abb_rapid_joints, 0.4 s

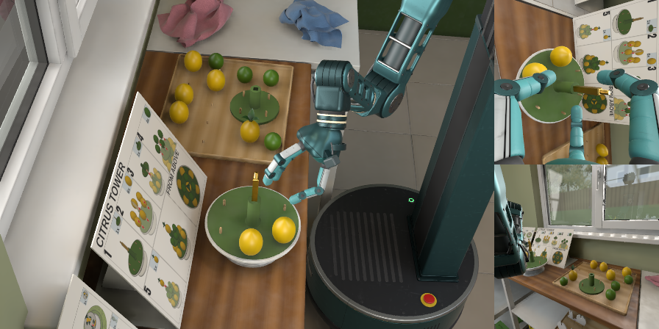R joints -48 21 117 26 -103 77, 414 388 213, 63 36 -68, 73 -58 37, 64, tips 0 -41 152, 35 20 152, -35 20 152. Torso joints 658. Base. Camera 504 1354 1320, -1 -68 -74, -100 -2 4
MoveAbsJ [-47.8,20.8,117.1,25.9,-103.5,77.1], vmax, fine, tool0;
g_MoveTo 64.3;
Set_thumb [0.0,-40.7,152.1];
Set_index [34.9,20.2,152.2];
Set_middle [-34.9,20.2,152.3];
Set_torso [657.9];
Set_base [0.0,0.0,0.0];

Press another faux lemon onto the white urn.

MoveAbsJ [-35.8,19.1,124.2,28.6,-107.0,77.7], vmax, fine, tool0;
g_MoveTo 64.5;
Set_thumb [0.0,-40.6,152.1];
Set_index [35.4,20.2,151.7];
Set_middle [-34.7,20.7,152.3];
Set_base [0.1,0.0,0.0];
